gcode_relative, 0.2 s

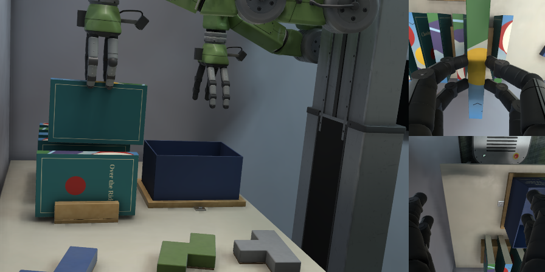R 201 -190 205, 0 0 -100, -4 100 0, 126, tips 18 -74 147, 18 74 147, -18 74 147, -18 -74 147. L 520 72 265, 1 0 -100, 0 100 0, 17, tips 18 16 146, 18 -17 146, -18 -17 146, -18 16 146. Camera 617 1116 372, -29 -94 -19, -96 28 9

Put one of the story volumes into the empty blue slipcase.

T2 G91 G1 X-36.3 Y-20.3 Z3.6 A0.0 B-0.2 C0.0 S2.5
